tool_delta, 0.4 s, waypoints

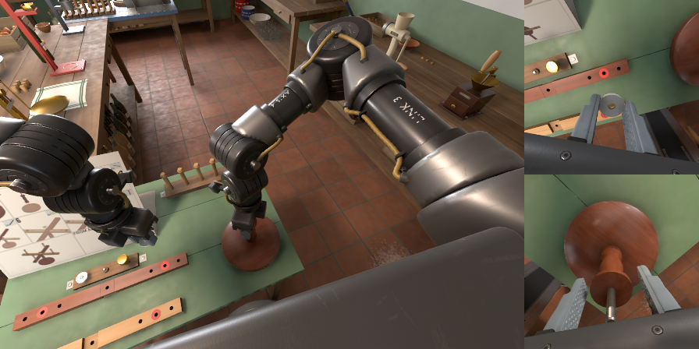R -36 561 252, 0 100 0, 20 0 98, 62. L -275 491 182, 0 100 0, 99 0 -15, 29. Base. Camera 704, 0 80 60, 100 0 0

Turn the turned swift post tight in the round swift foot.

R500500482500500500500 L499501499500500500494 B500500500
